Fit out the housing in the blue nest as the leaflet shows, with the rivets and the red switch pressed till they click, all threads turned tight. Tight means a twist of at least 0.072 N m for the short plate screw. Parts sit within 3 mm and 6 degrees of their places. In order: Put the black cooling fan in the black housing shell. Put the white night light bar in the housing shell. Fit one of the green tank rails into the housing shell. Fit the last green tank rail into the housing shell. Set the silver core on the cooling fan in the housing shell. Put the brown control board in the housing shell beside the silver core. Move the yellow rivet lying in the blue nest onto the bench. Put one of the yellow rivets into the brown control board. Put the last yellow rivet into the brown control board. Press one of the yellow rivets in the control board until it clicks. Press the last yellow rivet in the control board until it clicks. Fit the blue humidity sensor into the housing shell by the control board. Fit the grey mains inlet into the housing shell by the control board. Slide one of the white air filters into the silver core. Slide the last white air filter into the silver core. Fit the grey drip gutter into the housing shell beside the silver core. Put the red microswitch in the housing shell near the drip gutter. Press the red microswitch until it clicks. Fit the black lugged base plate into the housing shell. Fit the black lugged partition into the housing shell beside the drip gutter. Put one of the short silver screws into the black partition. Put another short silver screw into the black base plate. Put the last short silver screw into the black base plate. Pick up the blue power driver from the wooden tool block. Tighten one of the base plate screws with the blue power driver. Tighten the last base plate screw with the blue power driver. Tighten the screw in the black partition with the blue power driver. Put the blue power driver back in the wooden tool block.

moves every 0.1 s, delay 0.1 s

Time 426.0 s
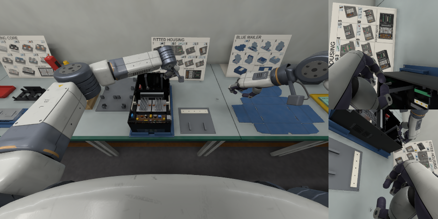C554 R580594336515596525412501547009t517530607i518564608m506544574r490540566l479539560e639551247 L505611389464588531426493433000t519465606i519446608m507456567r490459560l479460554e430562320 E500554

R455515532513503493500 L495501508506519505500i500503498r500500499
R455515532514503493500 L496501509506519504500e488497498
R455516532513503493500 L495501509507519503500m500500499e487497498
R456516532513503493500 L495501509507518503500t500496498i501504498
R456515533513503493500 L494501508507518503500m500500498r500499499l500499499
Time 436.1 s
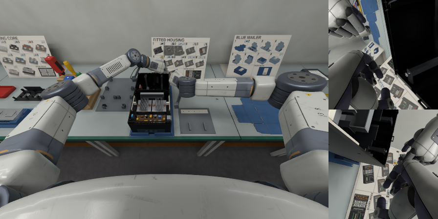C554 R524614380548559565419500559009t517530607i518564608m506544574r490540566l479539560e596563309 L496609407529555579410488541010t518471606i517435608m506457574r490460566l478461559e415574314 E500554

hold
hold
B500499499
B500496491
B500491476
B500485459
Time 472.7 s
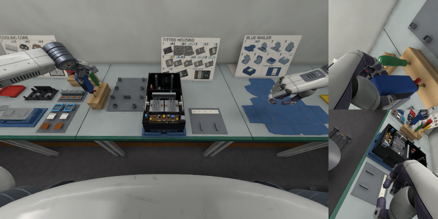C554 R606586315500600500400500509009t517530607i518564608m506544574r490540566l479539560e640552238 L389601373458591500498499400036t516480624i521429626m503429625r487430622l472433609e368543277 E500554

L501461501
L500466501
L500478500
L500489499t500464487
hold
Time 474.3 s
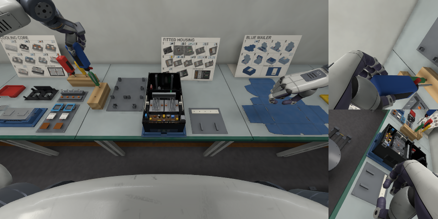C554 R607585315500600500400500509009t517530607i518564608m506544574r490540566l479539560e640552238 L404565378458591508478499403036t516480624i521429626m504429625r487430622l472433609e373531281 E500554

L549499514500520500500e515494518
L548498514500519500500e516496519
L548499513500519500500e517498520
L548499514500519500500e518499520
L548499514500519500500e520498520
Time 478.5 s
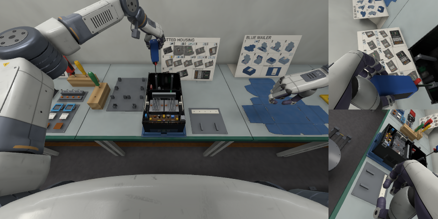C554 R607586315500600500400500509009t517530607i518564608m506544574r490540566l479539560e640551238 L487574403490591541402498480036t515480624i521429626m504429625r487429622l472433609e419539317 E500554

L500505500
hold
L499505501
hold
hold
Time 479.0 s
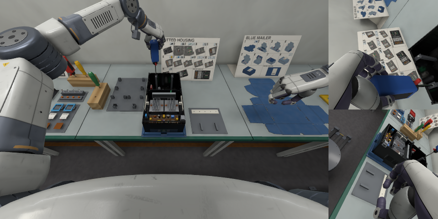C554 R606586315500600500400500509009t517530607i518564608m506544574r490540566l479539560e640552238 L487574403490591541402498480036t514480624i521429626m504429625r487429622l472433609e418539317 E500554

hold
hold
hold
hold
hold
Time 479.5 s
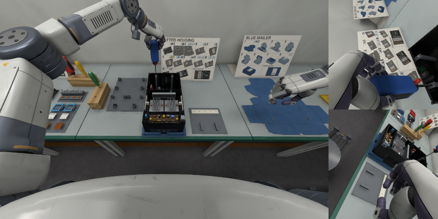C554 R606586315500600500400500509009t517530607i518564608m506544574r490540566l479539560e640552238 L487574403490591541402498480036t514480624i521429626m504429625r487429622l472433609e418539317 E500554

L500505500
hold
hold
L499505501
hold
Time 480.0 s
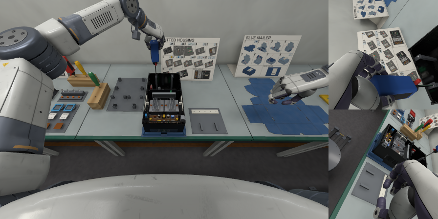C554 R606586315500600500400500509009t517530607i518564608m506544574r490540566l479539560e640552238 L487574403490590541402498480036t514480624i521429626m504429625r487429622l472433609e418539317 E500554

hold
hold
hold
hold
hold
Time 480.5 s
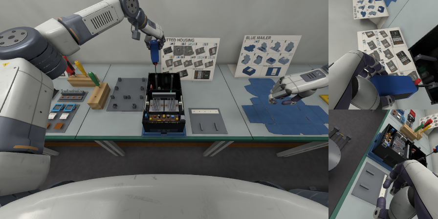C554 R606586315500600500400500509009t517530607i518564608m506544574r490540566l479539560e640552238 L487575403490590541402498480036t514480624i521429626m504429625r487429622l472433609e418539317 E500554

Lt502465488r500506498l499500500
hold
hold
hold
hold
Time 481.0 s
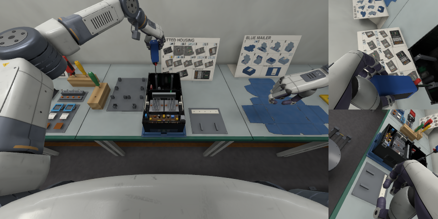C554 R606586315500600500400500509009t517530607i518564608m506544574r490540566l479539560e640552238 L487575403490591541402498480036t514480624i520429626m504429625r487429622l471433609e418539317 E500554

L500505500
hold
hold
L499505501
hold
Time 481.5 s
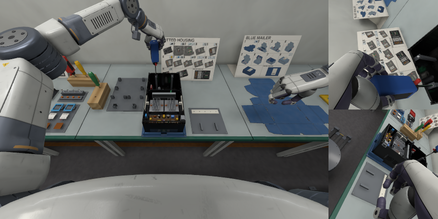C554 R606586315500600500400500509009t517530607i518564608m506544574r490540566l479539560e640552238 L487575403490591541402498480036t515480624i520429626m504429625r487429622l471433609e418539317 E500554

hold
hold
hold
hold
hold
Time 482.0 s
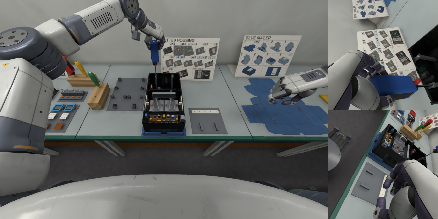C554 R606586315500600500400500509009t517530607i518564608m506544574r490540566l479539560e640552238 L487575403490591541402498480036t515480624i520429626m504429625r487429622l471433609e418539317 E500554

hold
hold
hold
hold
hold
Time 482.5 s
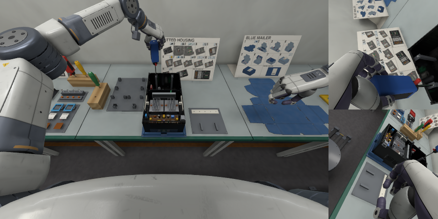C554 R606586315500600500400500509009t517530607i518564608m506544574r490540566l479539560e640552238 L487575403490591541402498480036t515480624i520429626m504429625r487429622l471433609e418539317 E500554

L500505501
hold
L500505500
hold
hold
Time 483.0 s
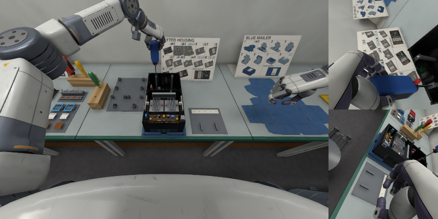C554 R606586315500600500400500509009t517530607i518564608m506544574r490540566l479539560e640552238 L487575403490591541402498480036t514480624i520429626m504429625r487429622l471433609e418539317 E500554

L499505501
hold
hold
hold
hold
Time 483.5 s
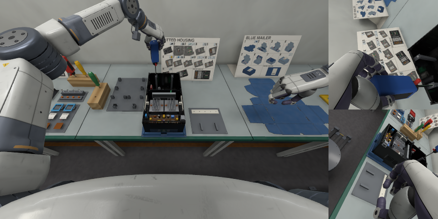C554 R606586315500600500400500509009t517530607i518564608m506544574r490540566l479539560e640552238 L487575403490591541402498480036t515480624i520429626m504429625r487429622l471433609e418539317 E500554

hold
hold
hold
hold
hold
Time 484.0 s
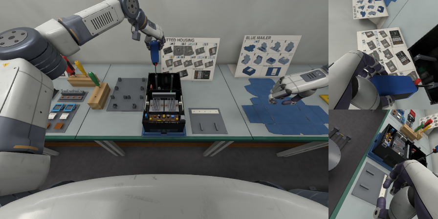C554 R606586315500600500400500509009t517530607i518564608m506544574r490540566l479539560e640552238 L487575403490591541402498480036t515480624i520429626m504429625r487429622l471433609e418539317 E500554

hold
hold
L499505500
hold
hold
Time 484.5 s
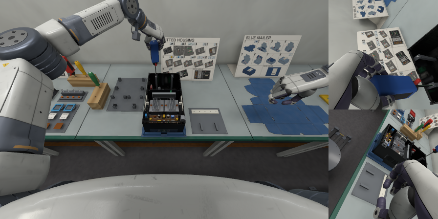C554 R606586315500600500400500509009t517530607i518564608m506544574r490540566l479539560e640552238 L487575403490591541402498480036t515480624i520429626m504429625r487429622l471433609e418539317 E500554

L500505501
hold
hold
L499505501
hold
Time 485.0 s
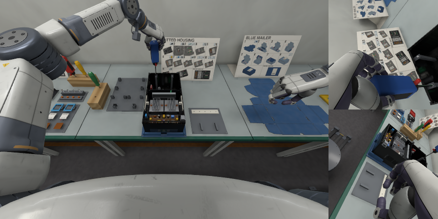C554 R606586315500600500400500509009t517530607i518564608m506544574r490540566l479539560e640552238 L487575403490591541402498480036t514480624i520429626m504429625r487429622l471433609e418539317 E500554

hold
hold
hold
hold
hold
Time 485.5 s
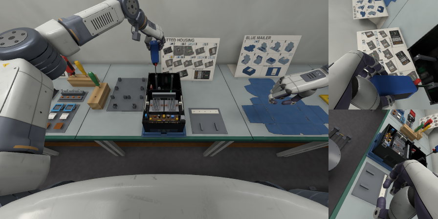C554 R606586315500600500400500509009t517530607i518564608m506544574r490540566l479539560e640552238 L487575403490591541402498480036t515480624i520429626m504429625r487429622l471433609e418539317 E500554

Lt503465489r501505499l501500500
hold
hold
hold
hold
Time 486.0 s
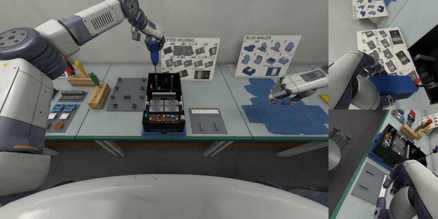C554 R606586315500600500400500509009t517530607i518564608m506544574r490540566l479539560e640552238 L487575403489591541402498479036t516480624i520429626m504429625r487430622l472433609e418539317 E500554

hold
Lt499465488i500522493
hold
Lt495465488i501523493r500503499
hold
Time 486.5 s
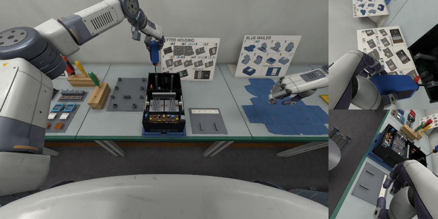C554 R607586315500600500400500509009t517530607i518564608m506544574r490540566l479539560e640552238 L486575403489591541402498478035t521479624i519427626m503430625r488432621l472433609e418539317 E500554

Lt491467489i501526493
Lt489467489i501526492
hold
Lt488467489
hold
Lt486467488
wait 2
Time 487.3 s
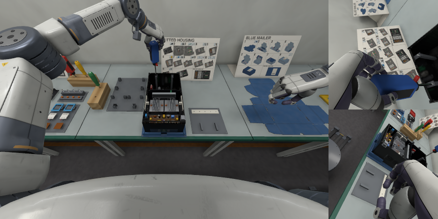C554 R607586315500600500400500509009t517530607i518564608m506544574r490540566l479539560e640552238 L486575403488591541403497477034t522478624i520426626m503430625r487433621l472433609e418539317 E500554

L502505500500500500500t485467488r501502500
L502504501500497500500
L502504501500495499500
L502503502500494499500
L501502502500494500500
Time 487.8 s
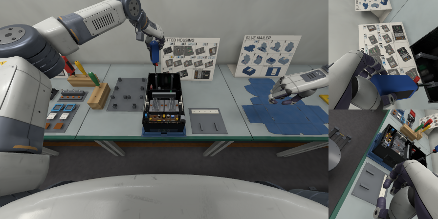C554 R607586315500600500400500509009t517530607i518564608m506544574r490540566l479539560e640552238 L487575403486591540405498470035t519479624i520427626m503430625r488432621l472433609e418538317 E500554

L501501502500494500500
L501501502500494500500t489466488i500524493m502511496
L501500501500493499500
L501499501500493500500
L500499501500492500500i500521493e504491499
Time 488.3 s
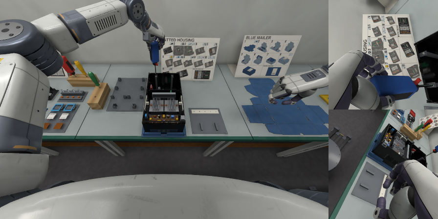C554 R606586315500600500400500509009t517530607i518564608m506544574r490540566l479539560e640552238 L487575403481591538410499457036t514480624i521429626m505429625r488430622l472433609e418536317 E500554

L501499501500491500500
L501498500500491500500
L501497499499495501500t496464488i500518495m500510497r500505499
hold
L500496499t499463487r500505499l500502500
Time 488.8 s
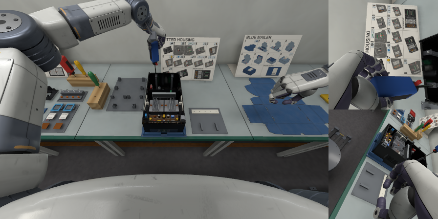C554 R606585315500600500400500509009t517530607i518564608m506544574r490540566l479539560e640552238 L487575403476591535416499446036t510481624i521431625m505430625r488429622l472433609e420532316 E500554

hold
L500496498t500463488
hold
Lt504463488l501502500
hold
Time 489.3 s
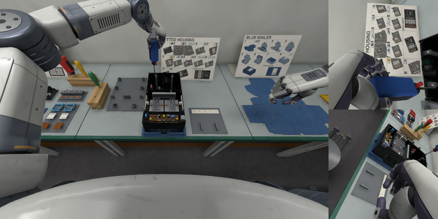C554 R607585315500600500400500509009t517530607i518564608m506544574r490540566l479539560e640552238 L487574403476591535416499446036t508481624i522431625m505429625r488427622l471434609e421532316 E500554

L500499500t506463488l501501500
L503494499500501500500
L508487499500503500500
L520485499500507500500t505463488
L536491498500513500500
